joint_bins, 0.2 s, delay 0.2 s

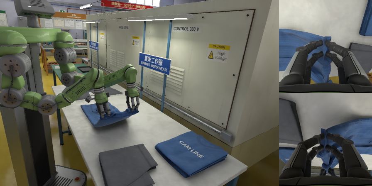R joints -30 -13 69 72 105 163 0, 462 9 170, 18 7 -98, -70 71 -8, 1, tips 19 -8 146, 18 10 146, -18 5 146, -18 -11 146. L joints -5 11 65 42 125 141 -95, 606 155 171, 14 -2 -99, 70 -71 11, 1, tips 18 4 146, 18 -13 147, -18 -11 148, -18 7 147. Torso joints 695. Base. Camera 883 -906 667, -21 92 -33, 97 24 5

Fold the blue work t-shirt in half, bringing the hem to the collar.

119 122 139 129 123 129 133 0 128 128 128 128 128 128 128 128 128 128 128 128 132 119 144 127 122 138 117 0 128 128 128 128 128 128 128 128 128 128 128 128 128 128 128 128
